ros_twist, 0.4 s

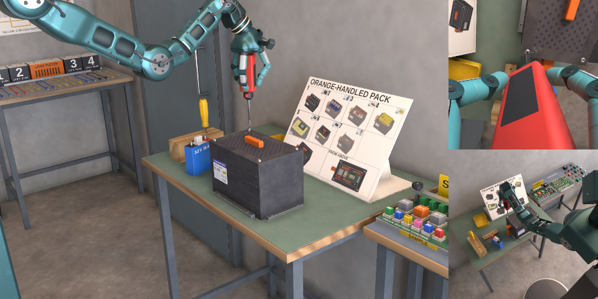R 660 54 308, -1 1 -100, -96 29 1, 42, tips 0 -27 151, 31 18 152, -23 13 151. Base. Camera -76 -1143 630, 44 83 -35, 87 -49 -7

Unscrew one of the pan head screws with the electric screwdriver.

twist: {linear: {x: 0.012, y: -0.173, z: 0.023}, angular: {x: 0.02, y: 0.01, z: -0.22}}
gripper: {position: 0.027}
thumb: {thumb_x: 0.000, thumb_y: 0.000, thumb_z: 0.000}
index: {index_x: 0.000, index_y: 0.000, index_z: 0.000}
middle: {middle_x: 0.000, middle_y: 0.000, middle_z: 0.000}
cmd_vel: {linear: {x: 0.000, y: 0.000}, angular: {z: 0.000}}
